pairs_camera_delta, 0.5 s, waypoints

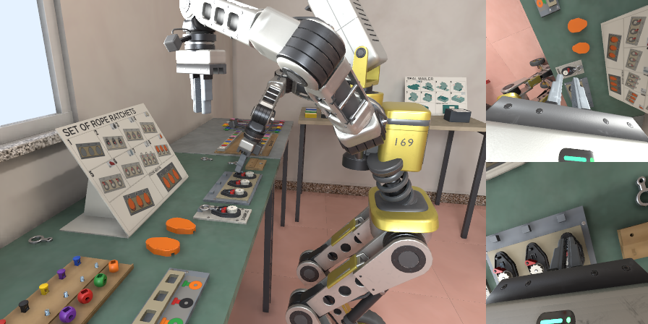R -14 21 1164, -36 85 38, 27 -30 92, 5. L -90 -121 728, 0 95 31, -73 -21 65, 18. Base. Camera 425, 0 -95 -31

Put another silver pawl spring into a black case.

R: position x=+1 y=+7 z=+2 grip=+1 | L: position x=+0 y=+0 z=+0 | base forward=+0 left=+0 turn_left=+0.0
